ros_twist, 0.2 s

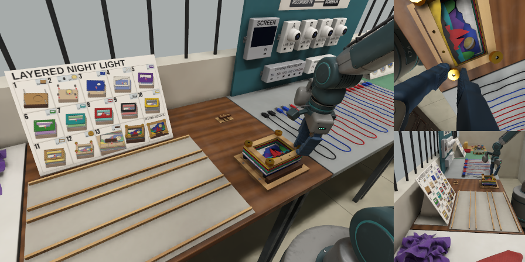R 374 -53 82, 12 -5 -99, 93 -35 13, 23. Base. Camera -65 399 503, 78 -21 -59, -22 -97 5

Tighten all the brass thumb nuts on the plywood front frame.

twist: {linear: {x: -0.006, y: -0.015, z: 0.004}, angular: {x: 0.00, y: 0.01, z: -1.45}}
gripper: {position: 0.000}
cmd_vel: {linear: {x: 0.000, y: 0.000}, angular: {z: 0.00}}
